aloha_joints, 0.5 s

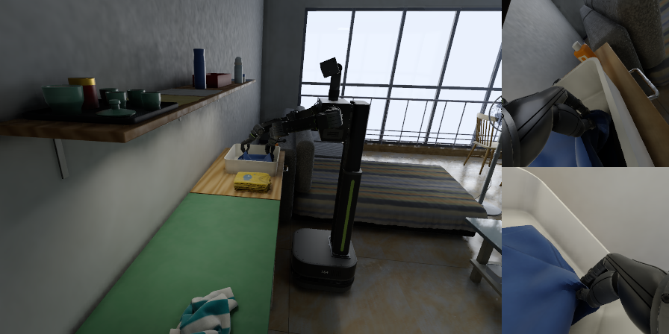R joints 60 44 -78 75 56 -39 29, 634 -236 855, 2 5 -100, 97 22 3, 0, tips 12 30 104, 18 43 106, 2 43 106, -11 38 102, -24 39 92. L joints 74 -10 -108 72 59 -37 27, 432 -233 855, 4 2 -100, -33 94 0, 0, tips 15 -34 104, 17 -47 106, 1 -44 104, -10 -40 102, -23 -41 92. Torso joints 765. Base. Camera 293 1792 1500, 13 -93 -35, -99 -15 2
[1.291, -0.166, -1.889, 1.263, 1.032, -0.646, 0.474, 0.00, 0.015, -0.034, 0.104, 0.017, -0.047, 0.106, 0.001, -0.044, 0.104, -0.010, -0.040, 0.102, -0.023, -0.041, 0.092, 1.051, 0.761, -1.367, 1.315, 0.972, -0.677, 0.504, 0.00, 0.012, 0.030, 0.104, 0.018, 0.043, 0.106, 0.002, 0.043, 0.106, -0.011, 0.038, 0.102, -0.024, 0.039, 0.092, 0.765, 0.000, 0.000, 0.000]

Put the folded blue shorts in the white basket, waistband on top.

[1.115, -0.261, -1.749, 1.021, 1.090, -0.669, 0.181, 0.00, 0.020, -0.076, 0.074, 0.016, -0.020, 0.091, 0.004, -0.033, 0.098, -0.010, -0.039, 0.102, -0.023, -0.041, 0.092, 1.009, 0.742, -1.362, 1.261, 0.823, -0.712, 0.684, 0.00, 0.020, 0.073, 0.075, 0.015, 0.017, 0.090, 0.004, 0.030, 0.097, -0.011, 0.038, 0.102, -0.024, 0.039, 0.092, 0.765, 0.000, 0.000, 0.000]
